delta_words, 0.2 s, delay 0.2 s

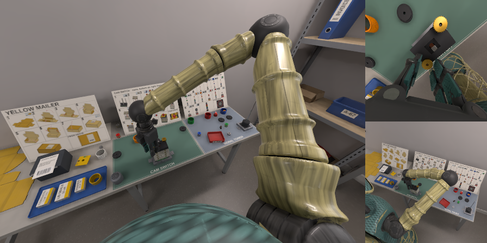R -153 504 362, 0 100 -1, 80 -1 -60, 31. Base. Camera 636, 0 66 75, 100 0 0

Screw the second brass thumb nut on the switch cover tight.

R right 8 near 2 ccw 48 B500500500
